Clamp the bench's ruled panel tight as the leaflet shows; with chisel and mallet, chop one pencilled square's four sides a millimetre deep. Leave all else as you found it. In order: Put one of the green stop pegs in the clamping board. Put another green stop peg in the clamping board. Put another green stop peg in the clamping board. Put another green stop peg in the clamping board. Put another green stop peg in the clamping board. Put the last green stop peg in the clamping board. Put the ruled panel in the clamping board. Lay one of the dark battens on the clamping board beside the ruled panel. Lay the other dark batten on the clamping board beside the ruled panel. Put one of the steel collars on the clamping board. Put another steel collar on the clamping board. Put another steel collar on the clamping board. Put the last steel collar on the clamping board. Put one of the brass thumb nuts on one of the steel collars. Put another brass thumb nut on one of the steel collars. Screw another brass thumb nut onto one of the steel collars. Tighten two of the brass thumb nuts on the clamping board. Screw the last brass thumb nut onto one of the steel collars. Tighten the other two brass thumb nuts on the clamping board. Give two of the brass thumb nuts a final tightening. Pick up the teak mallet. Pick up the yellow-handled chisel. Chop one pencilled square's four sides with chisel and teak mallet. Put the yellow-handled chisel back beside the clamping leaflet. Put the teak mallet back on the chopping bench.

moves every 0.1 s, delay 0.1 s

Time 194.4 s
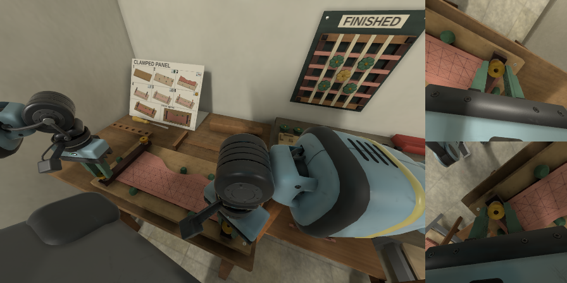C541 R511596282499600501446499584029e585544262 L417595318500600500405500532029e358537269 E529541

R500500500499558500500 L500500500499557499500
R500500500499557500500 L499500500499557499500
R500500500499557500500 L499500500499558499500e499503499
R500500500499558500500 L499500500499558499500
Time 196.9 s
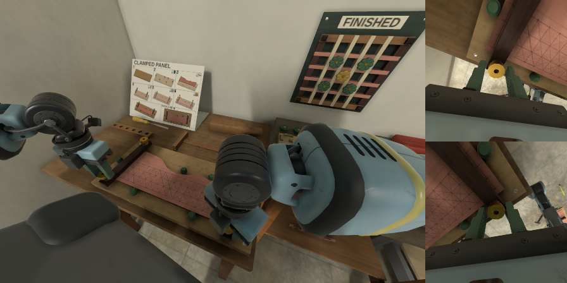C541 R511596282500600500575500434037e585539261 L417596318500600500600500495037e358540269 E529541

R500500500501443500500 L500500500500443500500
R500500500501443500500 L500500500500442500500
R500500500501443500500e500502500 L500500500500442501500e500501501
R500500500500442500500 L500500500500443501500
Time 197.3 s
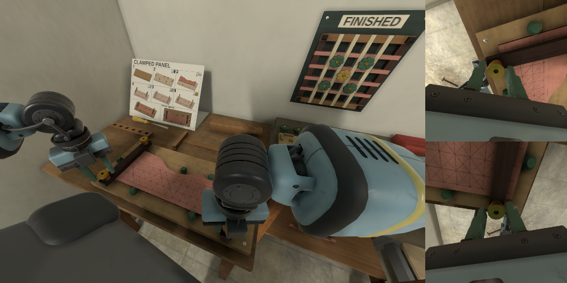C541 R510596282500600501599500513037e585541261 L417595318500600500570500572037e358539269 E529541

R500500500500442499500 L501500500501443500500
R500500500501443500500e500502500 L500500500500442500500
R500500500501443500500 L500500500500443501500
R500500500501443500500 L500500500500443501500e500501501
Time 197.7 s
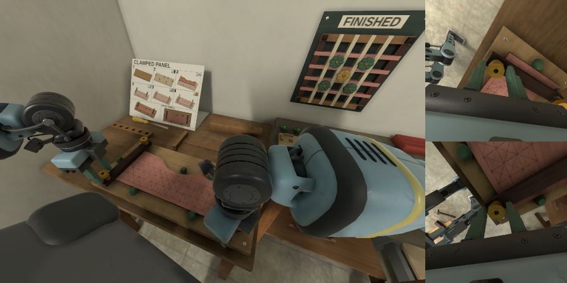C541 R510596282500600501555499583037e585542261 L417595318500600500491500600037e358538269 E529541

R500500500500442500500 L500500500500442501500
R500500501500442500500 L500500500500442500500
R500500501501443500500e500501500 L500500500500443500500e500500499
R500500500501443500500 L500500500500443501500
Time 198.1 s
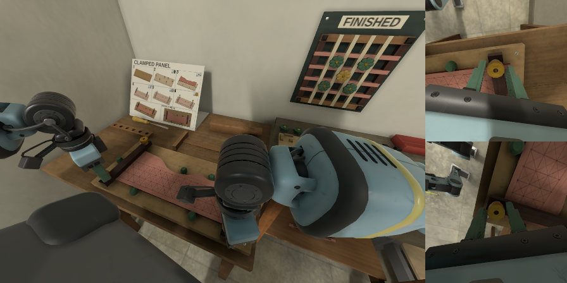C541 R511596282499600500473499596037e586544262 L417595318500600500419500559037e358538269 E529541

R500500499501443500500 L500500500500443501500
R500500500501443500500 L500500500500443501500e500499500
R500500500501442500500 L500500500501443501500
R500500500501442500500e500501500 L500500500500442501500
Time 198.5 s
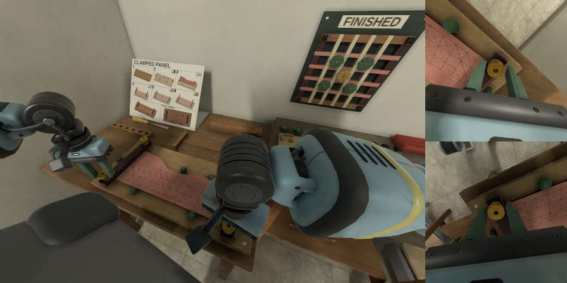C541 R511596282499600500410499544037e586545261 L417595318500600500402500478037e358538269 E529541

R500500500501443500500 L500500500500442500500
R500500500500443500500 L500500500500443500500e500499499
R500500500500442500500 L500500500500443501500
R500500500501445500463e499499500 L500500500500445501463e500502501
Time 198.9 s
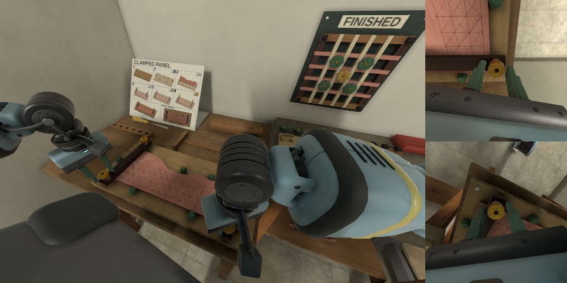C541 R511596282499600500408499461037e585546262 L417595318500600500452500412037e358537268 E529541

R500500500501481500500 L500500500500481500500
R500500500500526500500 L500500500500526500500
R500500500499551500500 L500500500500551500500
R500500500499557500500e500497500 L500500500500557499500e500501499
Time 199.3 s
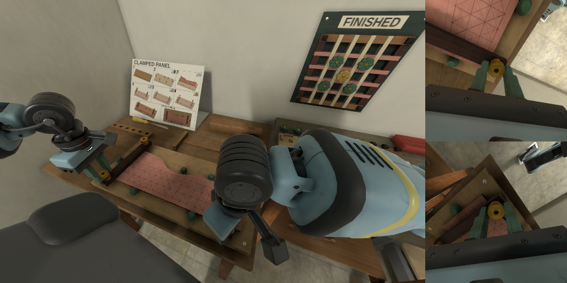C541 R511596282499600500415500447029e585546262 L417595318500600500467500406029e358537269 E529541

R500500500499558500500 L500500500500558499500
R500500500499558500500 L500500500500558499500
R500500500499558500500 L500500500500557499500e500503500
R500500500500557500500 L500500500500557499500
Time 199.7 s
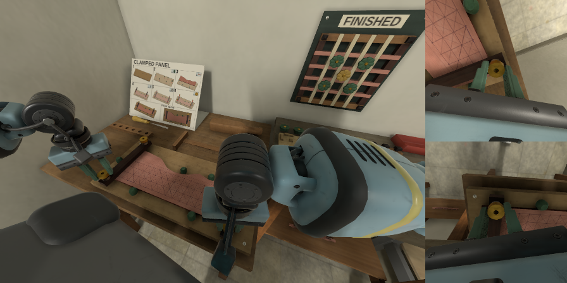C541 R511596282499600500402499519029e585545262 L417595318500600500411500454029e358537269 E529541

R499500500500557500500e499494500 L500500500500558499500
R499500500499558500500 L500500500500558499500e499503499
R499500500499558500500 L500500500499557499500
R499500500499558500500 L500500500499557499500
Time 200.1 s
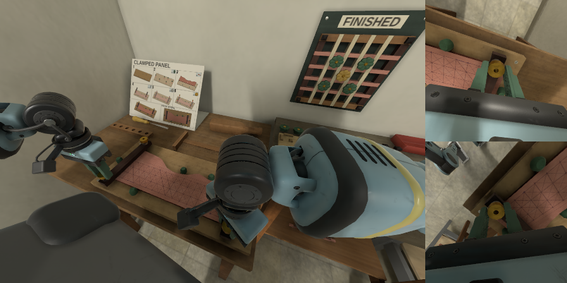C541 R511596282500600501459499591029e585544262 L417595318499600500411499546029e358539269 E529541

R499500500499557500500 L499500500499557499500
R499500500499557500500e500497500 L499500500499558499500e499502498
R499500500499557501500 L499500500499558499500
R499500500499558501500 L499500500499557499500
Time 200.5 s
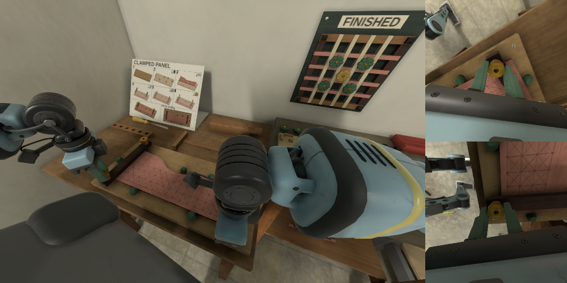C541 R511596282500600501542499591029e585542262 L417595318500600501477499597029e358538269 E529541

R499500500499558501500e500496500 L499500500499557499500e500504501
R499500500499557501500 L499500500499557500500
R500500500499557501500 L499500500499558500500
R500500500499558501500 L499500501499558500500
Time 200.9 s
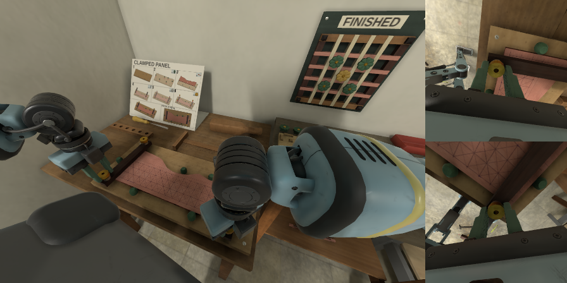C541 R511596282501600501596499528029e585541262 L417596318500600500558500582029e358539269 E529541

R500500500499558501500e500496500 L499500501500557500500e500503501
R500500500499557501500 L499500501500557500500
R500500500500557500500 L499500501500558499500
R500500500500558500500e499496500 L500500501500558499500
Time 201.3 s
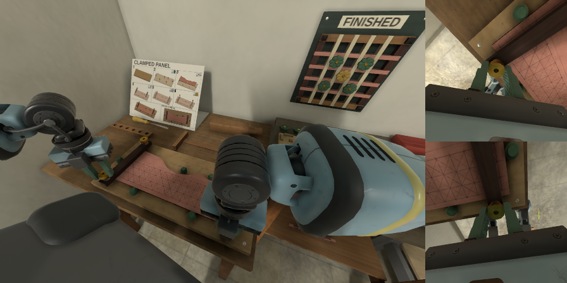C541 R511596282501600500590500456029e585540262 L417596318500600500598500521029e358540269 E529541

R500500500499558500500 L500500501500557499500
R500500500499543500500 L500500501500542499500
R500500500500520500500 L500500501500520499500
hold
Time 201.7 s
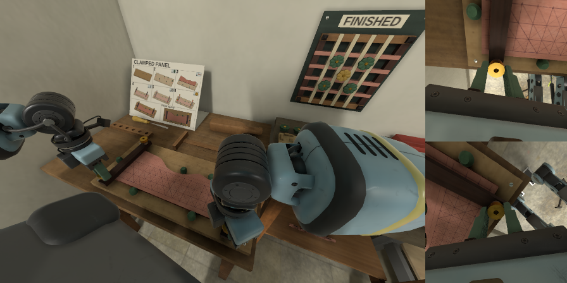C541 R511596282500600500533500406029e585539261 L417595318500600500585500447029e358539269 E529541

hold
R500500500500496500510 L500500501500495500510
R500500500500475500508e500499500 L500500501500475500509e499503500
R500500500500453500500 L500500500500453500500
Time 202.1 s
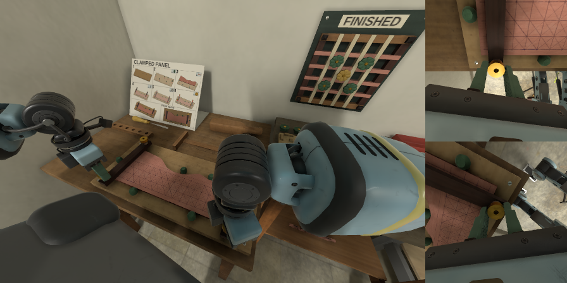C541 R511596282500600500531500405030e585539261 L417595318499600500583501445037e358539269 E529541

R500500500500442500500 L500500500500442500500
R500501500501440500500e500504500 L500500500500440500500e500498499
R500500500501440500500 L501500500500441500500
R500500500501440500500 L500500500500441500500e500502500
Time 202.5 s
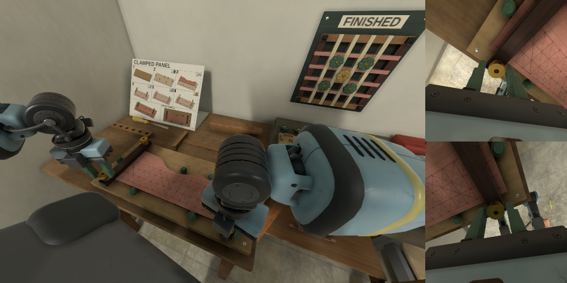C541 R511596282500600500589500454037e585540261 L417595318500600500598500519038e358539269 E529541

R500500500500441500500 L500500500500440501500
R500500501500441500500 L500500500500440501500
R500500500501440500500e500502500 L500501499500440501500
R500500500501440500500 L500500500501440500500
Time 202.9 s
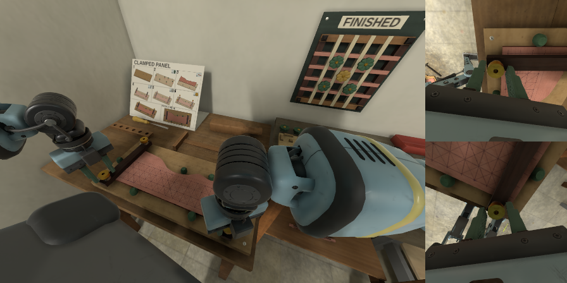C541 R511596282500600501587500549037e585543261 L417596318500600499537501593038e358539269 E529541

R500500500501440500500 L500500500501440500500e500499498
R500500500501440500500 L500500500500441501500
R500500500501440499500e500501500 L500500500500441501500e500502501
R500500500501441499500 L500500500500440500500
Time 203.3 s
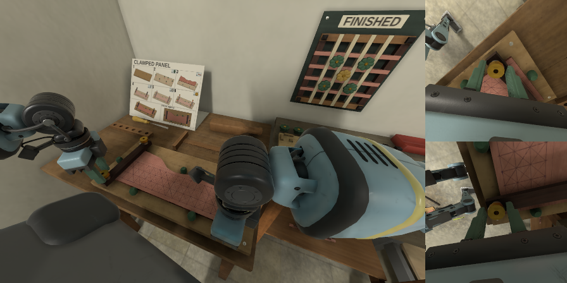C541 R511596282499600501516499599037e585543261 L417595318500600500452500588038e358538269 E529541

R499500500500441500500 L500500500500440500500
R500500500500440500500e500501500 L500500500500440501500
R500500500501440500500 L501500500500440501500
R500500500501440500500 L500500500500441501500e500502501
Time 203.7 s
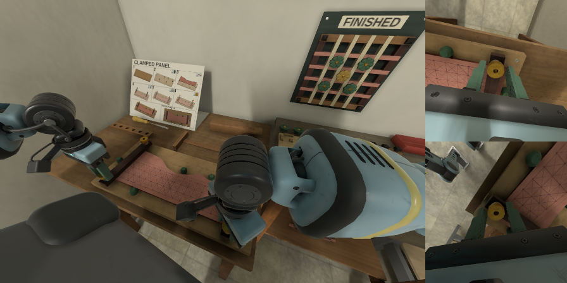C541 R511596282499600501434499575037e585544262 L417596318500600500401500517038e358537269 E529541

R500500500500440500500 L500500500500441501500
R500500500500441500500 L500500500501440501500
R500500500501441500500e500501500 L500500500500440500500
R500500500501448500463 L500500500500449500463
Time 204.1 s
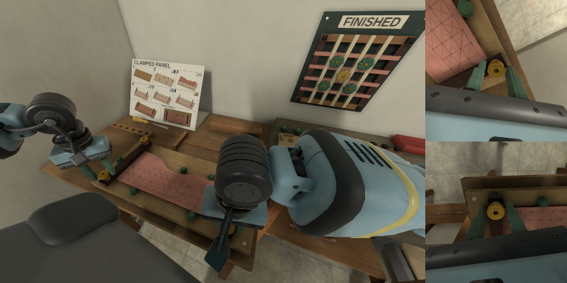C541 R511596282499600500400499507037e585546262 L417596318500600500418500443038e358537269 E529541

R500500500500489500500 L500500500500489500500e500502500
R500500500500533500500 L500500500500533500500
R499500500500555500500e500497500 L500500500500555500500
R500500500500559501500 L500500500500559499500
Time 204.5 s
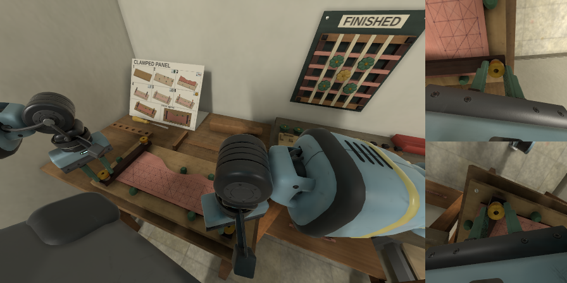C541 R511596282500600500400500499029e585545262 L417595318500600500422500437029e358537269 E529541

R500500500499559501500 L500500500500559499500e500503500
R500500500499559500500 L500500500500559499500
R500500500499559500500e499494500 L500500500500559499500
R500500500499559500500 L500500500500559499500
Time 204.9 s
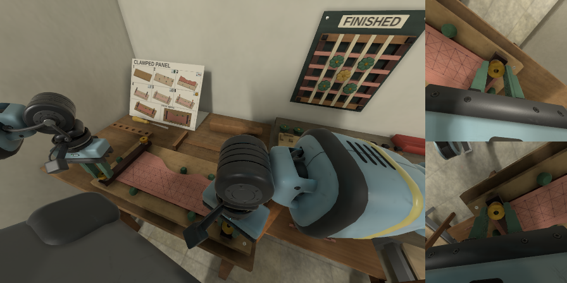C541 R511596282499600501427499569029e585545261 L417595318500600500400500509028e358538269 E529541

R500500500499559500500 L500500500499559499500e499504500
R500500500499559500500 L500500500499559499500
R500500500499559500500 L500500500499559499500
R500500500499559500500e499496500 L500500500499558499500e500503500
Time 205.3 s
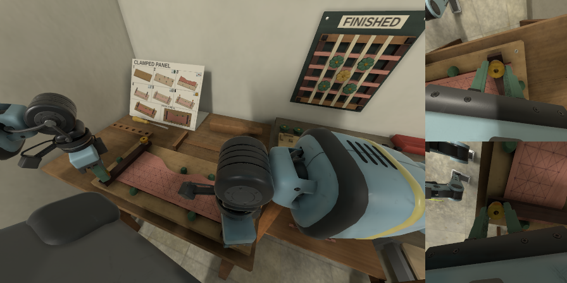C541 R511596282499600501506499600029e586544261 L417596318499600500443499582028e358539269 E529541

R500500500499559500500 L499500500499558499500
R500500500499559500500 L499500500499559499500
R500500500499559501500e499496500 L500500500499559499500
R500500500499559501500 L500500500499559499500
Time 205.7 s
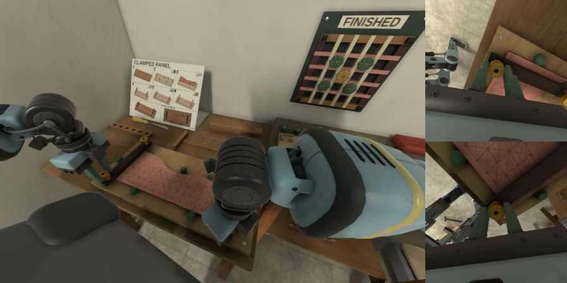C541 R511596282501600501580499559029e585542262 L417596318500600501526499597028e358539269 E529541

R500500500499559501500 L500500500499559500500e500504502
R500500500499559501500 L500500500499559500500
R500500500500559501500 L500500500499560500500
R500500500500556500500e499495500 L500500500499557500500
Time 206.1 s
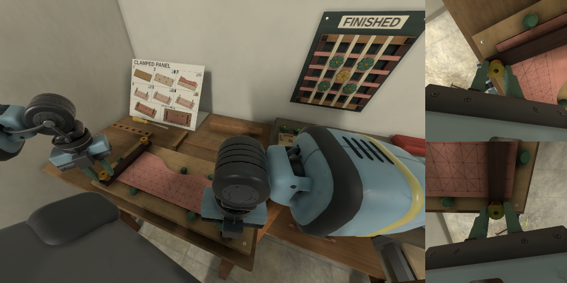C541 R511597282501600500597499476029e585541262 L417596318500600500591500543028e358540269 E529541

R500500500500493500500 L500500500500493500500
hold
hold
hold
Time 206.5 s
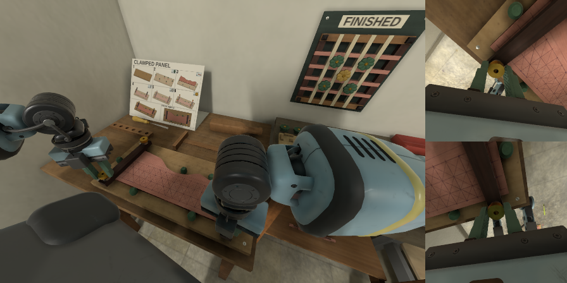C541 R511596282501600500592500461028e585540262 L417596318500600500596500528029e358539268 E529541

hold
R500500500500516500500 L500500500500515500500
R500500500500532500500 L500500500500531500500
R500500500500538500500 L500500500500540500500e500503501
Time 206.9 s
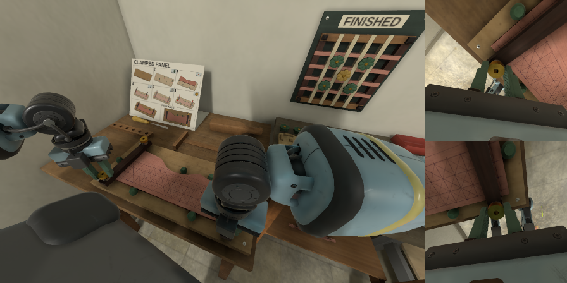C541 R511596282501600500585500448028e585540262 L417596318500600500599500515030e358539269 E529541

R500500500499536500500 L500500500500539500500
R500500500499524500500 L500500500500525500500
hold
hold
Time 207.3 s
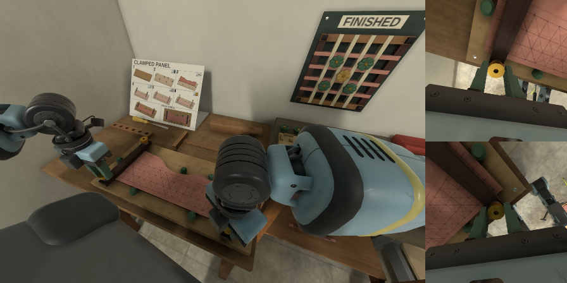C541 R511596282500600500558500418029e585540262 L417596318500600500596500472029e358540269 E529541

hold
R500500500500502500510 L500500500500501500510
hold
hold
